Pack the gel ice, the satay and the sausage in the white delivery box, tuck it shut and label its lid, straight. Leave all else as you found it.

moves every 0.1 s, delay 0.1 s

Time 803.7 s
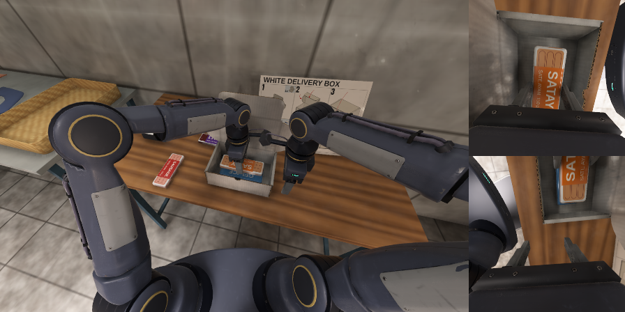C550 R540615320500600500525500597070e578534254 L507631346512599496475500403057e444545299 E497550

L499520499501500500513
L499510499
L499502499500500500500
hold
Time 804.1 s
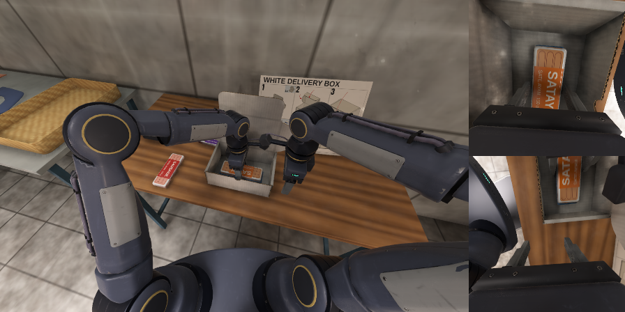C550 R540615320500600500525500597070e578534254 L507638346512599497475500403070e445547302 E497550

hold
hold
L500486499
L499471499
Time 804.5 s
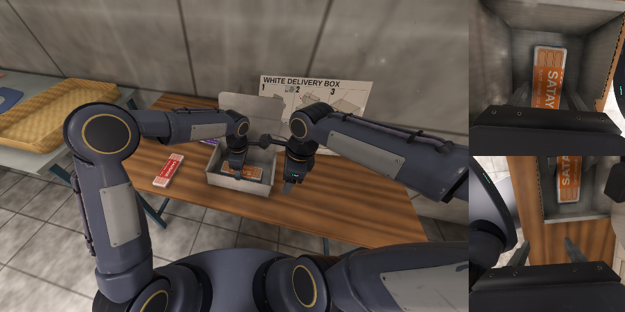C550 R540615320500600500526500597070e578534255 L507638346512599497475500403070e445548302 E497550

L497456499
L492450500500498500515
L481458501500490501500
L469472501499482501500
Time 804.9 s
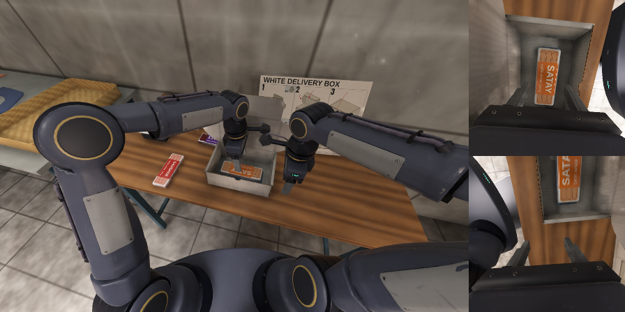C550 R540615320500600500525500597070e578534255 L505620346513599497477500403070e443544297 E497550

L458488502499475502500
L452498503498472502500
L449502503498471503500
L448503503498470503500
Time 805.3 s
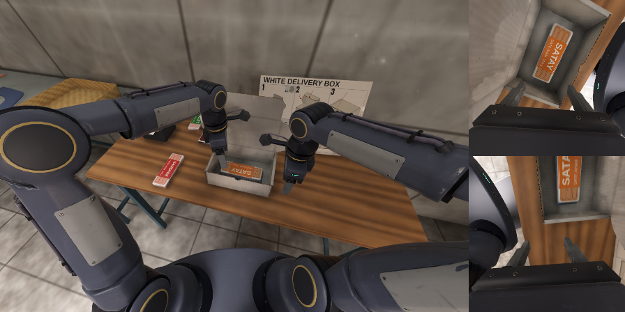C550 R540615320500600500525500597070e578534255 L488616347511599499512498401085e436540288 E497550

L447504503499469503500
L447504503499470502500
L445505503499471503500
L446506503498472503500
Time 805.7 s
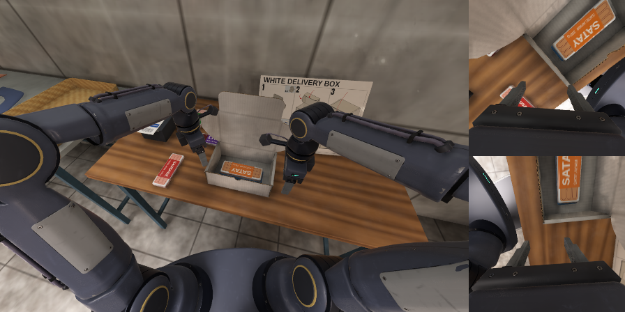C550 R540614320500600500525500597070e578534255 L466618349507600501553497415085e429538281 E497550

L447509503498472503500
L449512503499471502500
L455516502499471503500
L461518501499472503500
